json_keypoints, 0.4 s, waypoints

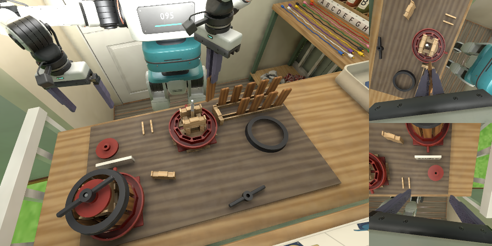R 399 -301 219, 0 0 -100, 0 -100 0, 128. L 373 134 273, 0 1 -100, -81 -58 -1, 10. Base. Camera 797 26 664, -54 0 -84, 8 100 -5
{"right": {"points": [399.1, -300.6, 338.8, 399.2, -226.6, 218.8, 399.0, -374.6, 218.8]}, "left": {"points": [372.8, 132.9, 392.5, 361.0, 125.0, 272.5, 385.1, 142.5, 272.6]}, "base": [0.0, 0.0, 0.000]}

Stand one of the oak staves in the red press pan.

{"right": {"points": [399.5, -300.7, 339.2, 399.6, -226.6, 219.3, 399.5, -374.6, 219.1]}, "left": {"points": [384.9, 34.7, 402.4, 380.6, 25.8, 282.3, 389.0, 44.2, 282.4]}, "base": [0.0, 0.1, 0.000]}
